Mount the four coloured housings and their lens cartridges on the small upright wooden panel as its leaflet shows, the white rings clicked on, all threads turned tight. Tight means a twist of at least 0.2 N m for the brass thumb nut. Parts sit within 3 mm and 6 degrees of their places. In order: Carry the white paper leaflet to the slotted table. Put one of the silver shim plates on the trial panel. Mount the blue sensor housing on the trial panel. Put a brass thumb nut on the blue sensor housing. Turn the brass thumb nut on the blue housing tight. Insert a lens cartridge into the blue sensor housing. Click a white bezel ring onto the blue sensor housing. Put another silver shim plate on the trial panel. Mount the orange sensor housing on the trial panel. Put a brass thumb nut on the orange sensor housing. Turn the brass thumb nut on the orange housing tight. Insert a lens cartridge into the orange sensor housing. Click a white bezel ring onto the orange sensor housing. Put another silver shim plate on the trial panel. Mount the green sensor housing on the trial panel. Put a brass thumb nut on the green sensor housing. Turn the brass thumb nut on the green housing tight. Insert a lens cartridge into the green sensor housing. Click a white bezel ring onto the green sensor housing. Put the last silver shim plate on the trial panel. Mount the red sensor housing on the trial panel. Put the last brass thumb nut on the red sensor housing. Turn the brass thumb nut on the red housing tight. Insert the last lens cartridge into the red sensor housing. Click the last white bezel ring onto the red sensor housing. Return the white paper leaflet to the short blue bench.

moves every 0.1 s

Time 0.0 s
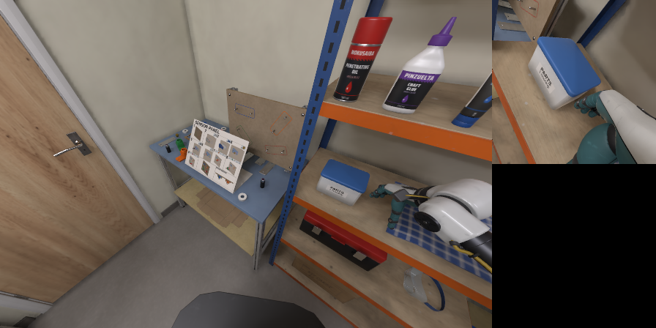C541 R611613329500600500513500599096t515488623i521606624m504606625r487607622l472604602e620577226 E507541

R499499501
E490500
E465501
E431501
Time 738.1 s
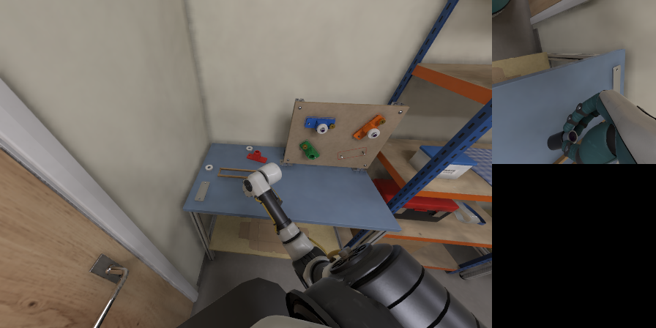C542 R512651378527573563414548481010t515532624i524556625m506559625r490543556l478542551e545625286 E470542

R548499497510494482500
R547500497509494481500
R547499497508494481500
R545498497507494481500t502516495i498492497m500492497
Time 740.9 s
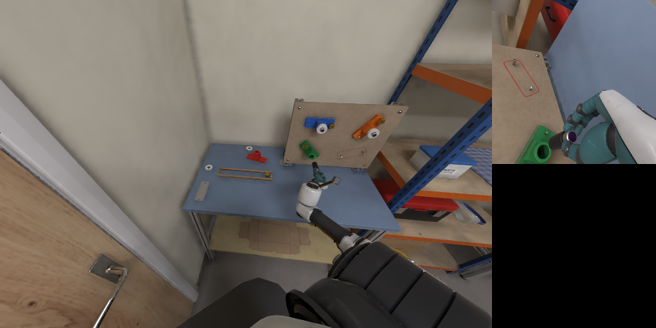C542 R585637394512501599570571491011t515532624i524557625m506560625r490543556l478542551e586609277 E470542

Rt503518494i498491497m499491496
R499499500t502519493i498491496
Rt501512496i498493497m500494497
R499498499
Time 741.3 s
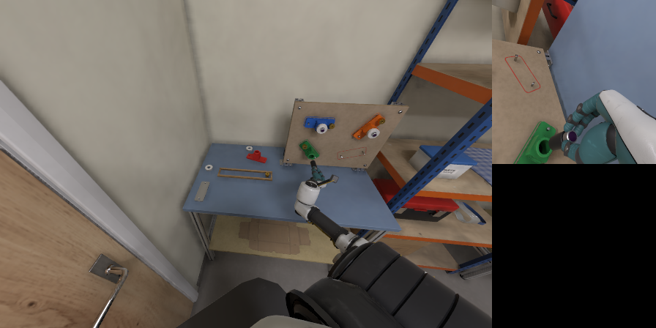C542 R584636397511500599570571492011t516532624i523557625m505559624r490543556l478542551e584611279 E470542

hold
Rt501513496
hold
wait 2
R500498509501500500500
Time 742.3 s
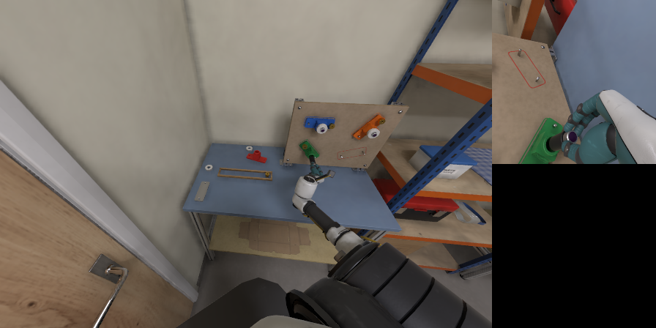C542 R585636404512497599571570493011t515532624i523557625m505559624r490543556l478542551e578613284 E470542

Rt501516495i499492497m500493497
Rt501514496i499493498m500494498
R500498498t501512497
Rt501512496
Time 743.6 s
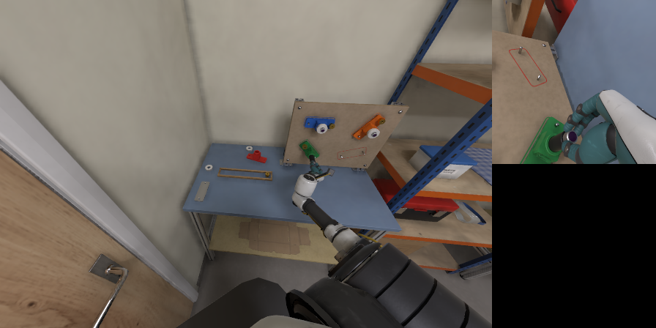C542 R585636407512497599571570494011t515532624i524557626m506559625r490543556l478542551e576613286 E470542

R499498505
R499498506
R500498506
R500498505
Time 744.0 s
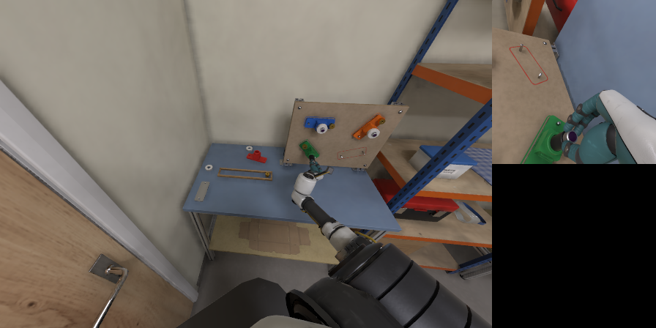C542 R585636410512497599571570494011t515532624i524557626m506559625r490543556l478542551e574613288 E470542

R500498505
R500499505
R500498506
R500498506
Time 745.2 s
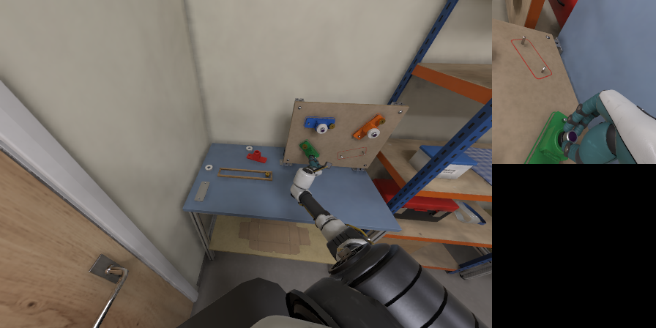C542 R586636417512497599571570494011t515532624i524556626m506559625r490543556l478542551e569613294 E470542

R500498505t500512496
R500498505
R500498505
R500498505
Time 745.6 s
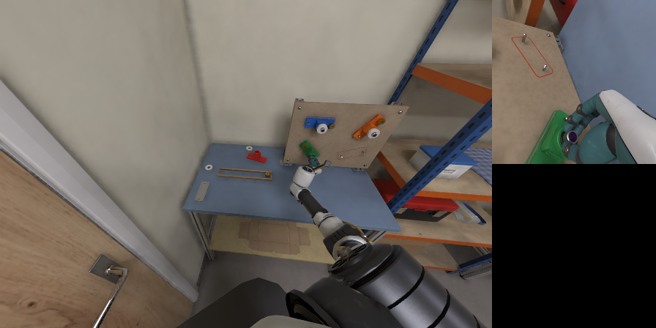C542 R587636419512497599571570494011t514531624i524556625m506559624r490543556l478542551e567613297 E470542

R500498505
R499498499t501515495i498494497m501493497
hold
Rm500494497
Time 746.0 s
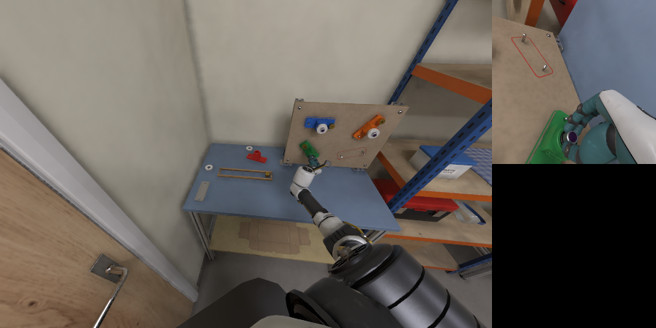C542 R587636419512497599571570494011t514531624i523556625m507559624r490543556l478542551e567613297 E470542

Rt501515496
hold
hold
Rt501508498i500497499m500496499
Rt500499500i500499500m500499500
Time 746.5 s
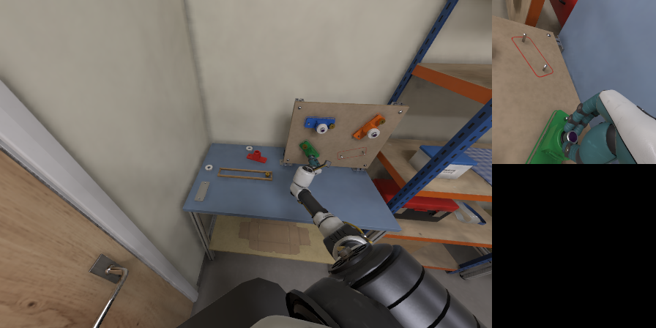C542 R586636419512497599571570494012t514531624i523557625m506560625r490543556l478542551e567613297 E470542

Rt500498500i500502500m500502500
Rt500496500i500504500m500504500
Rt500490500i500513500m500511500r500499502l500499501
Rt501488500i500516500m500513500r500500504l500498505
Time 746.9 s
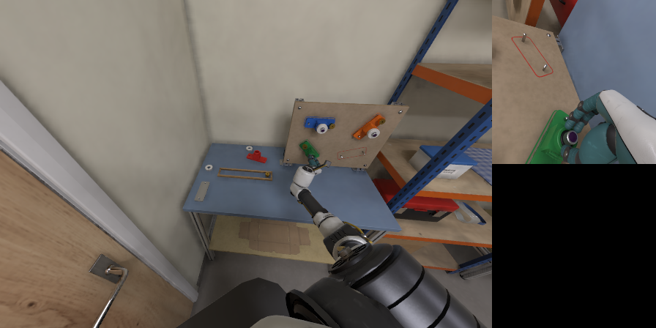C542 R586636419512497599571570494028t514524624i523565625m506567625r490542557l478541551e567613297 E470542

Rt501493500i500515500r500499504l500499504
Rt501498500i500506500m500504501r500497504l501498504
Rr500498504l501499504
Ri500499500r500499505l501499504
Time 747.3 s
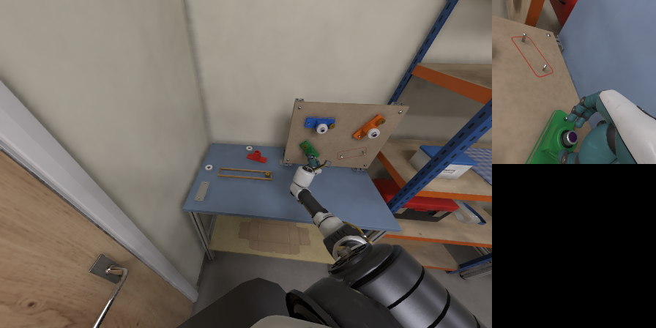C542 R586636419512497599571570494040t515519624i523575625m506574626r490540563l479539557e567613297 E470542

R499498497
R498498493
R498498486
R497498479
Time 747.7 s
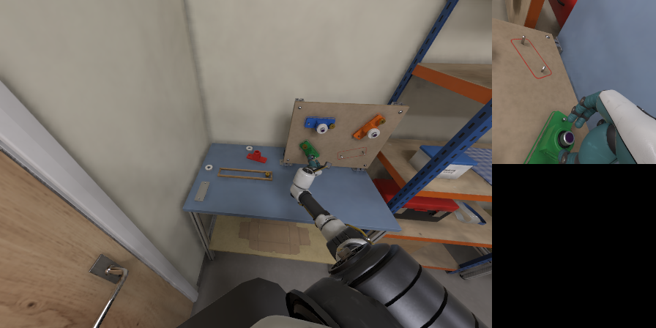C542 R586636417512497599571570494040t515519624i523574625m506574626r490540566l479539559e569613294 E470542

R497498473
R496498469
R497498474
R498498485
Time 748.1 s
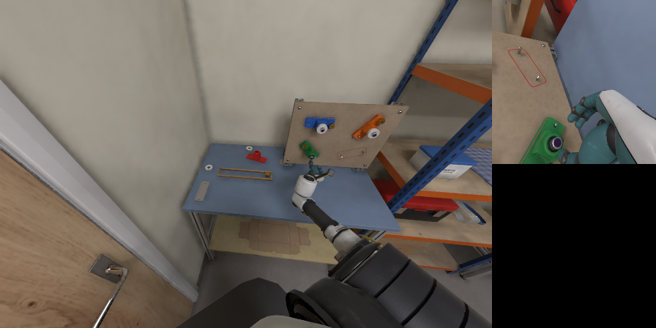C542 R585636406512497599571571494040t515519624i523574625m506574626r490540566l479539559e576613286 E470542

hold
hold
hold
hold
hold
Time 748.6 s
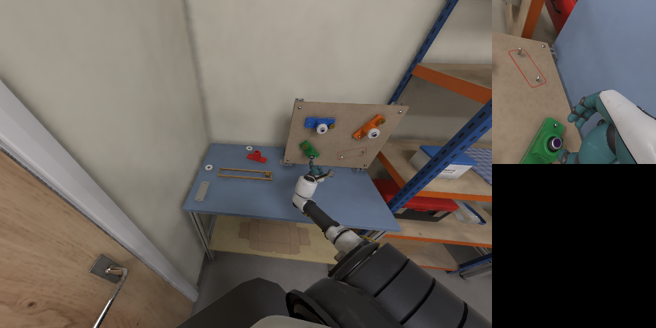C542 R585636406512497599571570494040t515519624i523574625m506574626r490540566l479539559e577613285 E470542

R499498500
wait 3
R500499490502502503500t500489500i500511500m500512500
R501499482504503507500
R502499481506505511500
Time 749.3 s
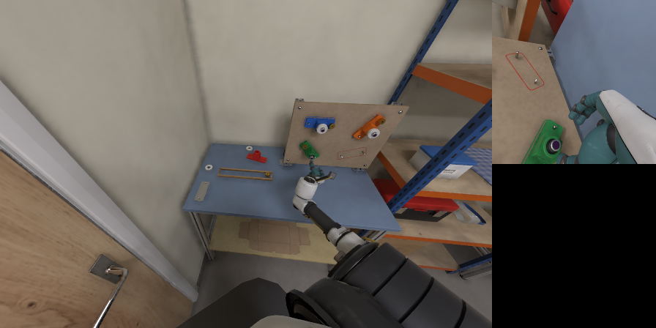C542 R585636403514495599568573494056t515512624i523583625m506583626r490540566l479539559e579612283 E470542

R503498487507506515500
R501499491508508517500
R499499494508508517500
R496500496508507517500
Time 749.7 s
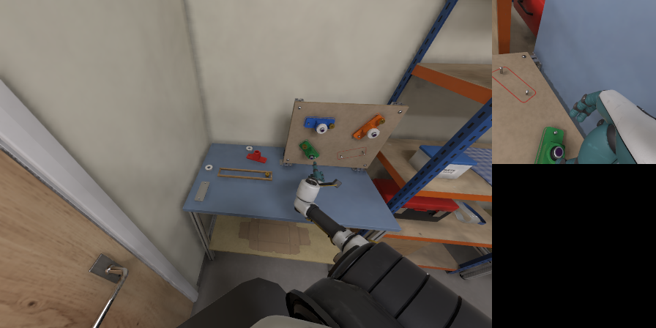C542 R586636399525489596550587497062t515508624i523585625m506586626r490540566l479539559e582611281 E470542

R495499497507507517500
R493499497507507518500
R491499497507507518500
R490499498508507518500
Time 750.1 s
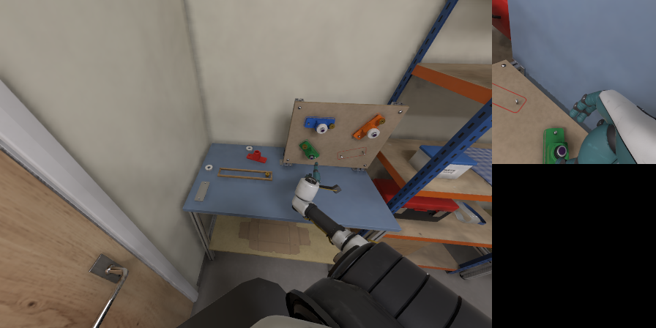C542 R585636397535488593531595501062t515508624i523585625m506586626r490540566l479539559e582611281 E470542

R489499499507507517500
R487499500507507518500
R487499500507507518500
R485499500507507518500
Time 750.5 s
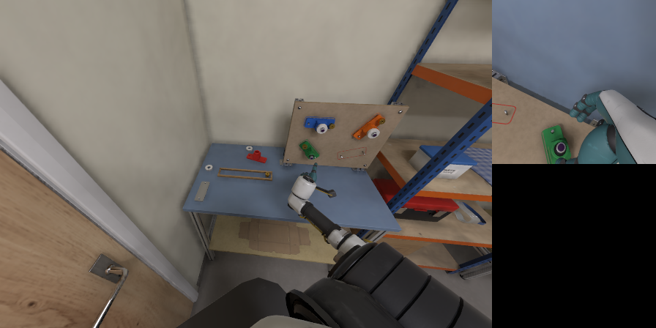C542 R581637397548489587505599510062t515508624i523585625m506586626r490540566l479539559e580613281 E470542

R485499501506507518500
R484499501506507517500
R484499502506508518500
R483499502506508518500
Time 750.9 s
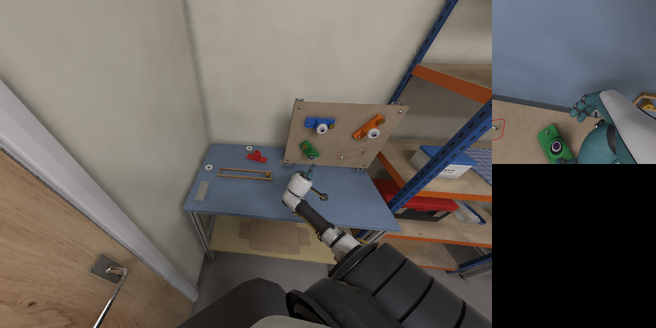C542 R576637397559495581482597519062t515508624i523585625m506586626r490540566l479539559e576615283 E470542

R482498502505507518500
R481499502505507518500
R481499502505507518500
R481499502505508518500
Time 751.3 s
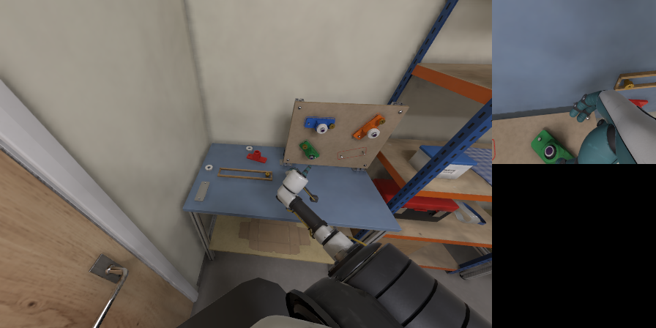C542 R569638398567505574462588529062t515508624i523585625m506586626r490540566l479539559e571617284 E470542

R480498502504507518500
R479499503504507519500
R479498504504508519500
R479500503503508518500
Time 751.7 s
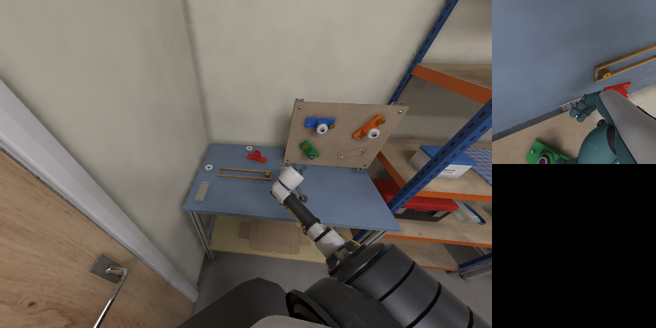C542 R562639399571519568444574538062t515508624i523585625m506586626r490540566l479539559e566618286 E470542

R479499503503508518500
R478499503503508518500
R478499503503508519500
R478499503502508519500
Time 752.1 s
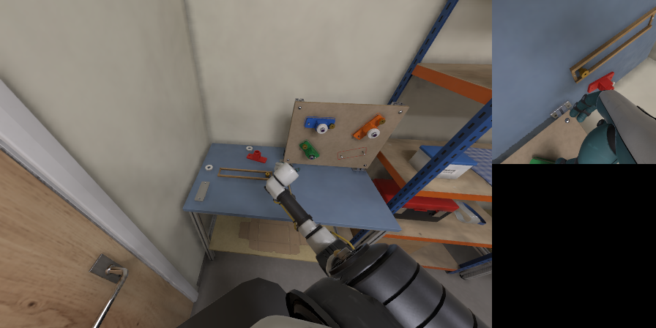C542 R554639400572534561433557547062t515508624i523585625m506586626r490540566l479539559e561620289 E470542

R477499503501508519500
R477499504501508518500
R477500504501509518500
R476500504500509518500
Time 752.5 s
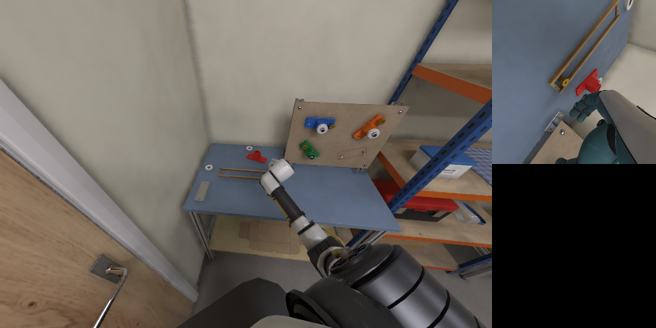C542 R545641402568551553427538556062t515508624i523585625m506586626r490540566l479539559e555620292 E470542

R477500504500509518500
R477500504499509518500
R477501503499509518500
R477500503498509518500
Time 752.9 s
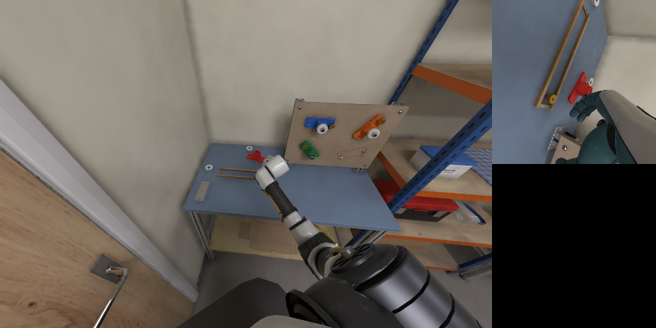C542 R537642403561565546427523564062t515508624i523585625m506586626r490540566l479539559e549620295 E470542

R477501503498510518500
R478501503497510517500
R478501503497510517500
R478501503496510517500
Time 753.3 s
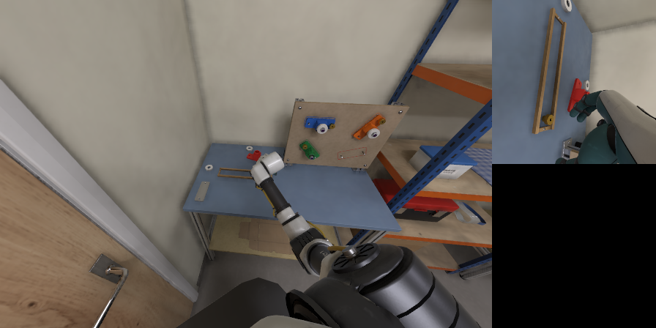C542 R527644404547581534433507574062t515508624i523585625m506586626r490540566l479539559e544620298 E470542

R479501503496511517500
R479502503495511517500
R481503502495511516500
R482503502494512516500
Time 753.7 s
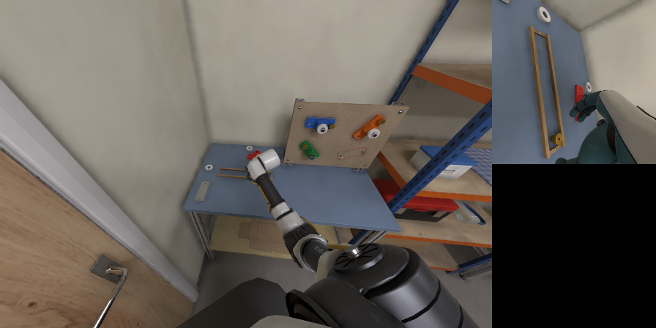C542 R518646405532592523444498583062t515508624i523585625m506586626r490540566l479539559e539618301 E470542

R484503502494511514500
R489501501496508509500
R495500499499503504500
hold
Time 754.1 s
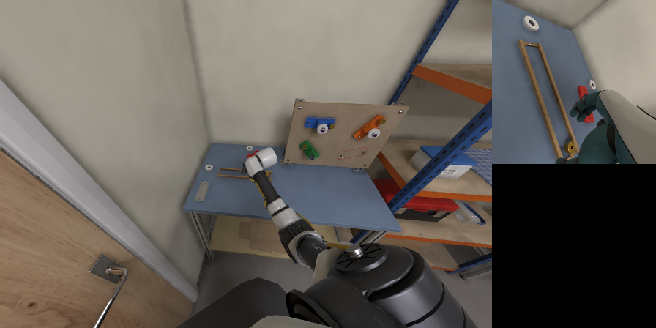C542 R514647406521597514455497589062t515508624i523585625m506586626r490540566l479539559e536617303 E470542

hold
hold
hold
hold
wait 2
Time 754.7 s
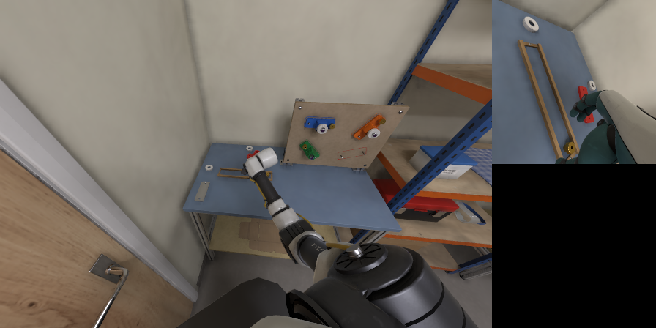C542 R514647406521597515454496589062t515508624i523585625m506586626r490540566l479539559e537617303 E470542

R494500499497505505500
R490502500495509510500
R491502500496508509500
hold
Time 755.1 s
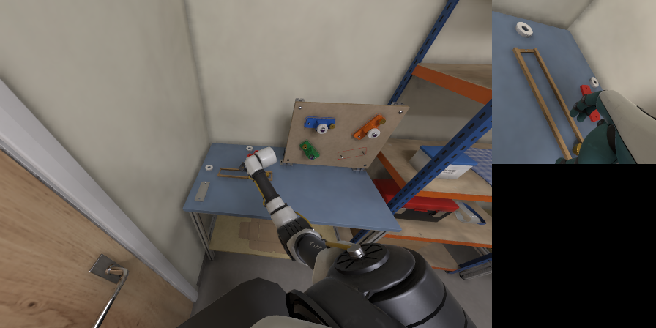C542 R511649406512599509462497593062t515508624i523585625m506586626r490540566l479539559e535616304 E470542

hold
hold
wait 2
R499498499 B502498504
B508491515
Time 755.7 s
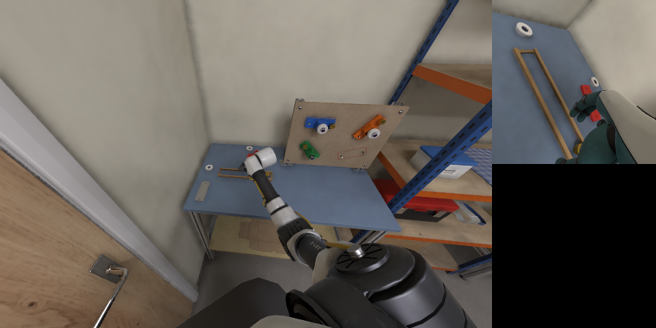C542 R511648406512599509463496593062t515508624i523585625m506586626r490540566l479539559e535616305 E470542

B516482531
B525474547
R501503505499500500500 B532468558
B537463567
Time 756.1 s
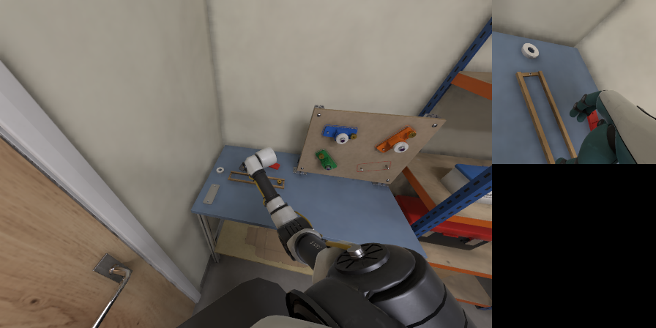C541 R511648407512599509463496593062t515508624i523585625m506586626r490540566l479539559e535616307 E470542

B539462570
B538463569
B535465565
B530470556
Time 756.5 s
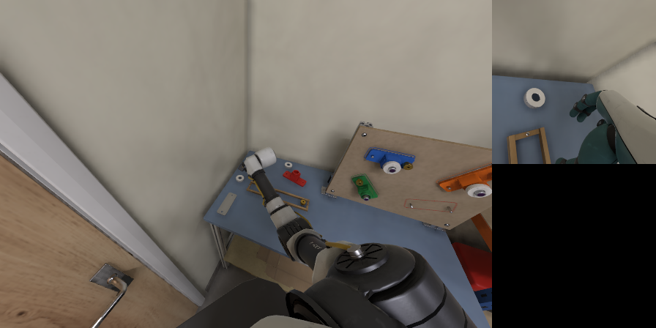C542 R510649405512599508462497593062t515508624i523585625m506586626r490540566l479539559e534616303 E470542

B522477542
B514486526
hold
hold
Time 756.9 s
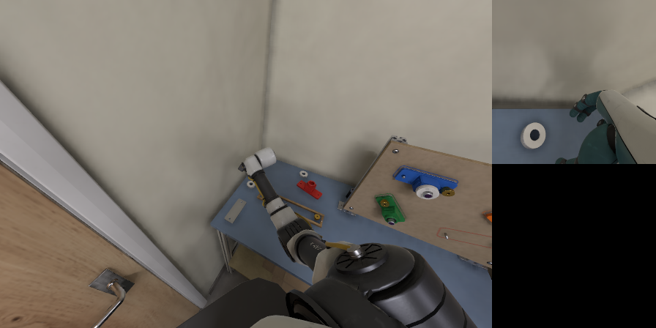C542 R510649404512599508462497593062t515508624i523585625m506586626r490540566l479539559e535617301 E470542

hold
hold
hold
hold
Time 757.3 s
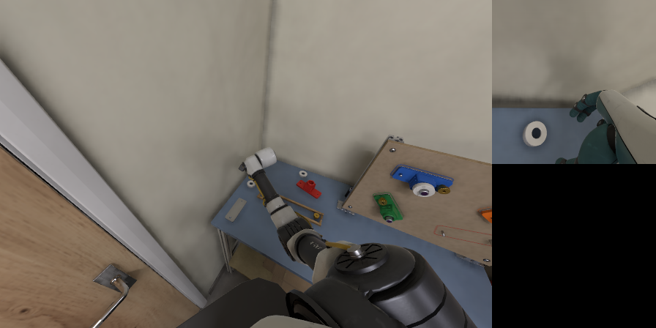C542 R511648406512599509463497593062t515508624i523585625m506586626r490540566l479539559e535616305 E470542

hold
hold
hold
hold
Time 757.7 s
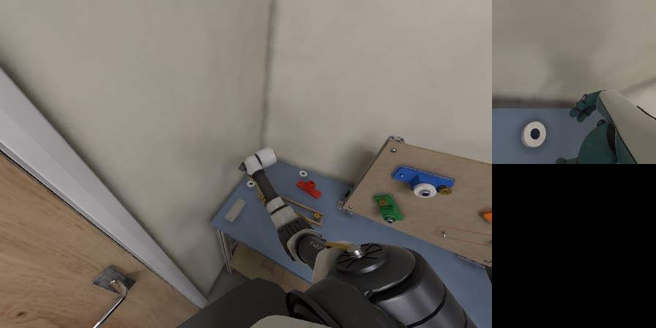C542 R511649406512599509462497593062t515508624i523585625m506586626r490540566l479539559e535616304 E470542

hold
R495501499497505505500
R490503499495509509500
R487509499494510510500
